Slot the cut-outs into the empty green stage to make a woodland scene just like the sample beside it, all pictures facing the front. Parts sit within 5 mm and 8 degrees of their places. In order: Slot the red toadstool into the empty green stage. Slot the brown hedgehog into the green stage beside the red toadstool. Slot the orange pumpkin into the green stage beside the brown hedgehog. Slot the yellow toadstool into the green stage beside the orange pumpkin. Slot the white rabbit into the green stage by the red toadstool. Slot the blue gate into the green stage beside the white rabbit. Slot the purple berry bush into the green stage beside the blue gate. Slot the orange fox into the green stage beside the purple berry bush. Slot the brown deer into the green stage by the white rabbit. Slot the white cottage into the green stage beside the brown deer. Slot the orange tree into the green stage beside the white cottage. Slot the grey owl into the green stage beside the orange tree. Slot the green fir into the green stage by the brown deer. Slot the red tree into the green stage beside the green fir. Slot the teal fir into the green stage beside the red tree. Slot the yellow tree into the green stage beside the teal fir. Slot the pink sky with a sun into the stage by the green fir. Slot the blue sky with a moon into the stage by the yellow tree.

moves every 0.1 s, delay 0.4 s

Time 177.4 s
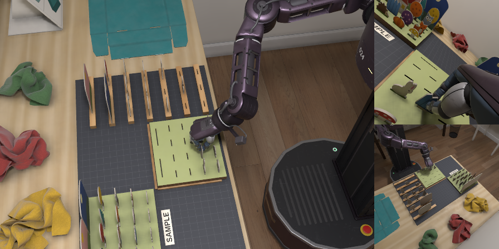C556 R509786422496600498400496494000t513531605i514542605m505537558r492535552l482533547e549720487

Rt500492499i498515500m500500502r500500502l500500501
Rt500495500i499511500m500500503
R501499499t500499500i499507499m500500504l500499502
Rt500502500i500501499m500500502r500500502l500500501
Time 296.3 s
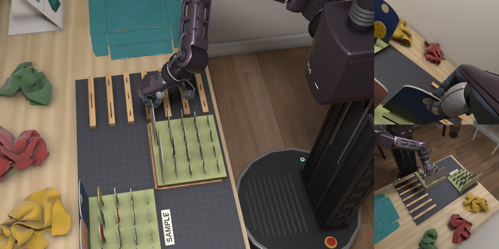C556 R475758439493600500400493496000t512532605i514543605m505537558r492534552l482533547e515689502

hold
hold
hold
hold
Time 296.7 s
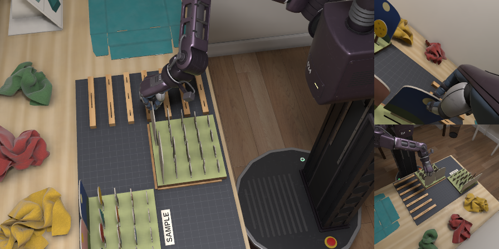C556 R475759438493600500400493496000t512532605i514543605m505537558r492534552l482533547e515690501

hold
hold
R504501498499502500500
R507503497498503500500
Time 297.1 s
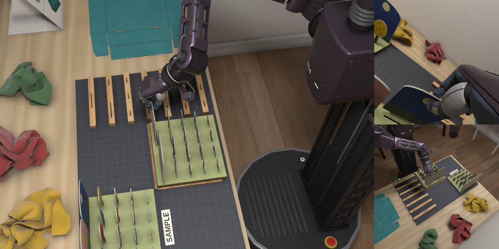C556 R475759439493600500400493496000t512532605i514543605m505537558r492534552l482533547e515690501

R506503497
R503502499499501500500
hold
hold
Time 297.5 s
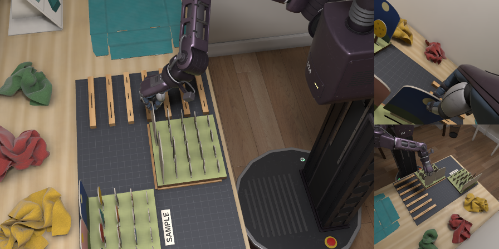C556 R476759438493600499400493497000t512532605i514543605m505537558r492534552l482533547e515690501

hold
hold
Rt502505498m500500499r500501499
hold
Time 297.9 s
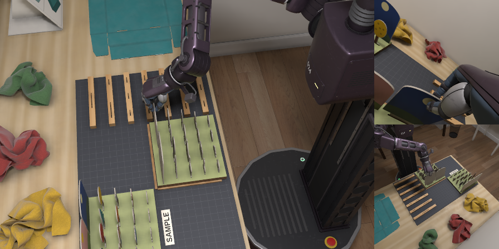C556 R477760438493600498400493499000t512532605i514543605m505537558r492534552l482533547e514691501

hold
R501500497501500500500
R501500496502500500500
R501501496e500496494
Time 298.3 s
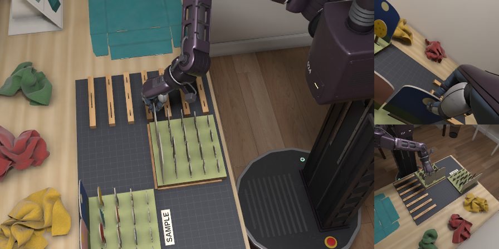C556 R477760438493600498400493499000t513532604i514543605m505537557r492534551l482533547e514691501

R501501498
R501502500
R501502500
R501503499
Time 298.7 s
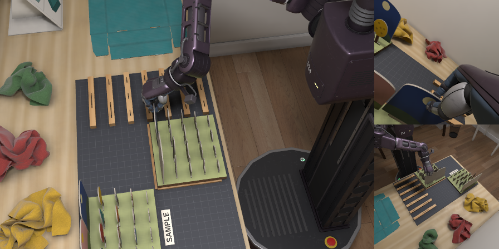C556 R477760437493600499400493498000t513532604i514543605m505537557r492535551l482533547e514691500

R501503499
R502503499
R502503499
hold
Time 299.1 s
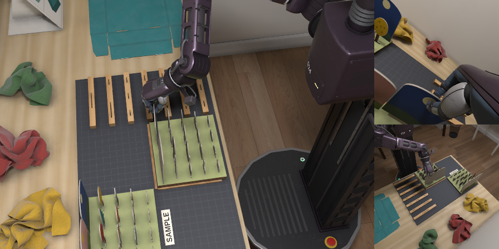C556 R477761437493600499400493499000t513532604i514543605m505537557r492535551l482533547e514690499

hold
hold
R500496499
R499492499
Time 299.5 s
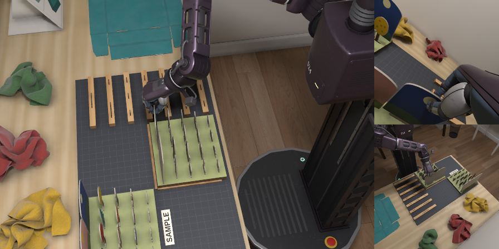C556 R477762437493600499400493499000t513532604i514543605m505537557r492535551l482533547e514691499

R499492499
hold
R501498499
hold
hold
